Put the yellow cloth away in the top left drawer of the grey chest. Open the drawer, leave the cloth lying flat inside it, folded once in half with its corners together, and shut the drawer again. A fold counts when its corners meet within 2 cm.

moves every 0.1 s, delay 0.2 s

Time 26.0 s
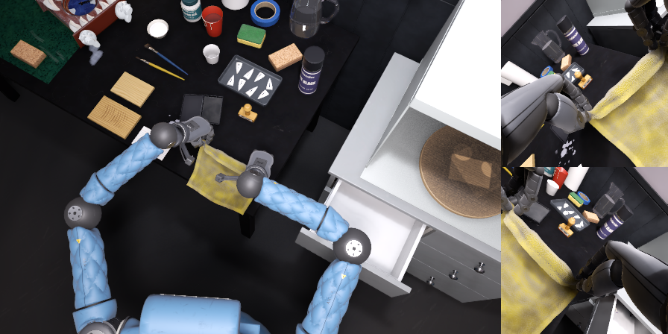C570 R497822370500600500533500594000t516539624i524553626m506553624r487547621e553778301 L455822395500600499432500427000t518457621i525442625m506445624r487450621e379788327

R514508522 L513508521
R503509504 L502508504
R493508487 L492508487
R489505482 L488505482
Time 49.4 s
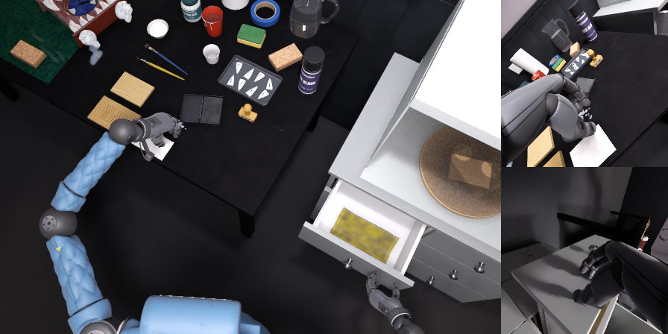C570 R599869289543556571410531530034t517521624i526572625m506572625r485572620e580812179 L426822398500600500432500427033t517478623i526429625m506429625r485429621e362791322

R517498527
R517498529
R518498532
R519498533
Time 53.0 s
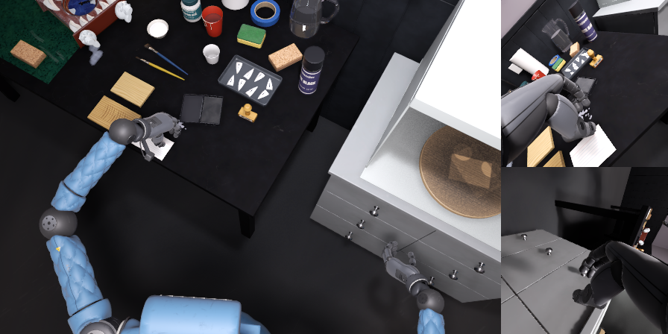C570 R612863311543556571410531530034t517522624i526572625m506572625r485573621e593810200 L426822398500600500432500427033t517478623i526429625m506429625r485429621e362791322

hold
hold
hold
hold
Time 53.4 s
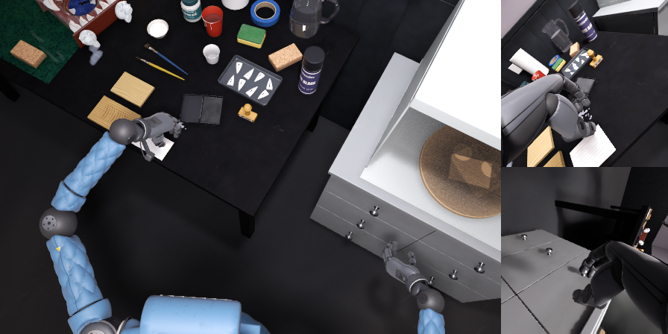C570 R612863311543556571410531530034t517522624i526572625m506572625r485573621e593810200 L426822398500600500432500427033t517478623i526429625m506429625r485429621e362791322

hold
hold
hold
hold
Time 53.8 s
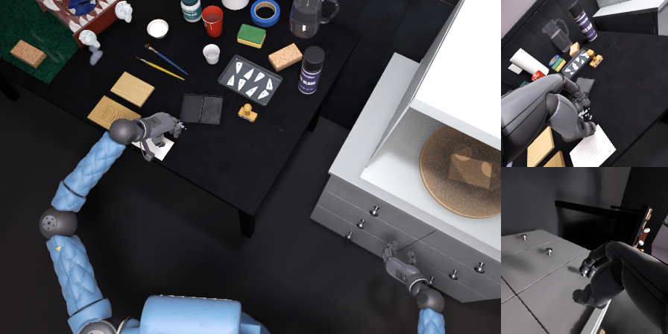C570 R612863311543556571410531530034t517522624i526572625m506572625r485573621e593810200 L426822398500600500432500427033t517478623i526429625m506429625r485429621e362791322

done
